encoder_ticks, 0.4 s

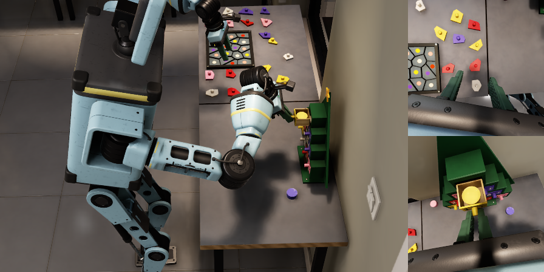R joints 86 11 -71 98 39 -99 73, 536 1 252, 57 0 -82, 0 -100 0, 10. L joints 104 96 -98 135 76 -67 27, 347 398 202, 33 -9 -94, -25 -97 0, 51. Torso joints 491. Base. Camera 283 -1342 1639, -1 67 -74, 100 -1 -3
3031,2174,1238,3163,2497,919,2883,10,3231,3138,939,3579,2913,1290,2353,51,491,0,0,2048

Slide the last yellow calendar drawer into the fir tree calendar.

3040,2162,1244,3094,2496,957,2843,7,3231,3138,938,3579,2913,1290,2353,51,491,0,0,2048
